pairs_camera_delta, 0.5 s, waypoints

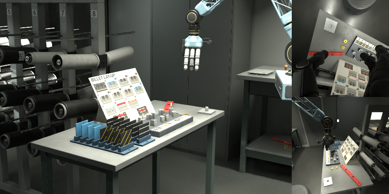R 272 -179 2421, 0 98 22, -20 22 -95, 99, tips 0 -50 177, 30 107 170, 0 73 178, -30 107 170. Base. Camera 1509, 0 -98 -22

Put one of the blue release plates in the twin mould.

position x=+0 y=+0 z=+0 rotation rx=+0.0 ry=+0.0 rz=-0.1 grip=-5 thumb thumb_x=+0 thumb_y=+5 thumb_z=-1 index index_x=+0 index_y=+1 index_z=+0 middle middle_x=+0 middle_y=+0 middle_z=+0 ring ring_x=+0 ring_y=+1 ring_z=+0 | base forward=+0 left=+0 turn_left=+0.0
